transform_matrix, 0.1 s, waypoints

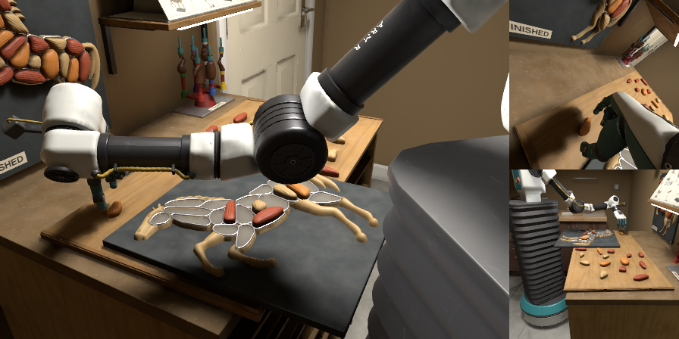R 494 -476 62, 0 0 -100, -17 -98 0, 39, tips 15 10 124, 15 84 125, 6 43 74, -10 40 66, -22 39 60. Base. Camera 354 239 471, -17 -86 -47, -98 20 -1
matrix: 0.985 -0.175 -0.002 0.494 -0.175 -0.985 0.001 -0.476 -0.002 0.000 -1.000 0.062; gripper: 0.039; thumb: 0.015 0.010 0.124; index: 0.015 0.084 0.125; middle: 0.006 0.043 0.074; ring: -0.010 0.040 0.066; little: -0.022 0.039 0.060
base: 0.000 0.000 0.000

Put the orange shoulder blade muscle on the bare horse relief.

matrix: 0.963 -0.268 -0.003 0.491 -0.268 -0.963 0.002 -0.482 -0.003 -0.001 -1.000 0.054; middle: 0.006 0.043 0.073; little: -0.021 0.039 0.059
